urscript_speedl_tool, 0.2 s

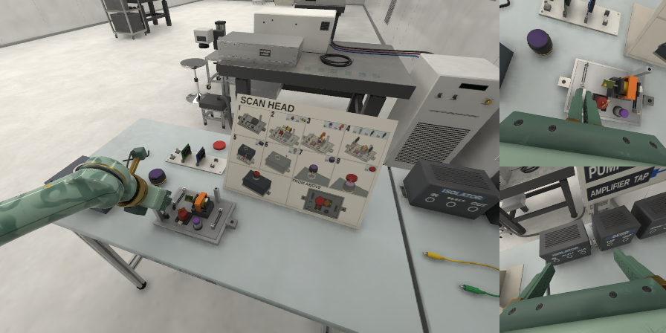R 591 344 248, 31 65 70, 92 0 -40, 110. L -229 455 344, 15 87 47, 95 0 -30, 5. Base. Camera 531, 0 69 72, 100 0 0

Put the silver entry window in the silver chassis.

speedl(in_tool([0.000, 0.000, 0.000, 0.00, 0.00, 0.00]), a=5) # right
rq_move(1) # right
speedl(in_tool([-0.002, 0.001, -0.001, -0.01, 0.01, -0.01]), a=5) # left
rq_move(255) # left
set_base([0.000, 0.000, 0.00])
